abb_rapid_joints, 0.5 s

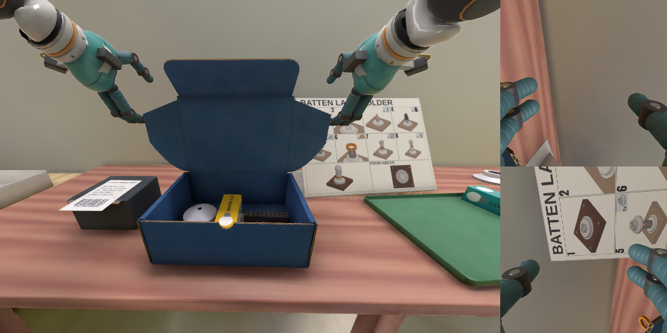R joints 95 68 -86 115 30 -56 -91, 620 -173 254, 88 11 -46, -46 -4 -89, 83, tips 0 -51 145, 12 49 147, -12 50 147. L joints 48 58 -22 113 -145 68 43, 615 266 257, 87 -9 -48, 48 -4 88, 84, tips 0 51 146, 12 -50 147, -12 -50 146. Torso joints 482. Base. Head 2 22. Camera 202 3 255, 93 3 -38, 4 -100 0
T_ROB_R: MoveAbsJ [94.6,67.8,-86.1,114.6,30.0,-56.1,-91.3], vmax, fine, tool0;
T_ROB_R: g_MoveTo 83.2;
T_ROB_R: Set_thumb [0.0,-50.9,145.3];
T_ROB_R: Set_index [11.5,49.3,146.6];
T_ROB_R: Set_middle [-11.5,49.6,146.7];
T_ROB_L: MoveAbsJ [48.0,58.2,-21.9,113.2,-145.0,68.2,43.2], vmax, fine, tool0;
T_ROB_L: g_MoveTo 84.5;
T_ROB_L: Set_thumb [0.0,51.2,145.7];
T_ROB_L: Set_index [11.5,-50.4,146.6];
T_ROB_L: Set_middle [-11.5,-50.3,146.5];
Set_torso [482.0];
Set_base [0.0,0.0,0.0];
Set_head [2.1,22.1];

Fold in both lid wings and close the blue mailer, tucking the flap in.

T_ROB_R: MoveAbsJ [94.1,66.4,-85.9,116.4,28.4,-59.0,-89.4], vmax, fine, tool0;
T_ROB_R: g_MoveTo 83.7;
T_ROB_R: Set_thumb [0.0,-50.8,145.4];
T_ROB_R: Set_index [11.5,49.7,146.5];
T_ROB_R: Set_middle [-11.5,49.6,146.6];
T_ROB_L: MoveAbsJ [47.4,57.0,-22.7,115.8,-147.5,70.0,45.3], vmax, fine, tool0;
T_ROB_L: g_MoveTo 84.4;
T_ROB_L: Set_thumb [0.0,51.3,145.6];
T_ROB_L: Set_index [11.5,-50.1,146.6];
T_ROB_L: Set_middle [-11.5,-49.9,146.5];
Set_base [-0.1,0.0,0.0];
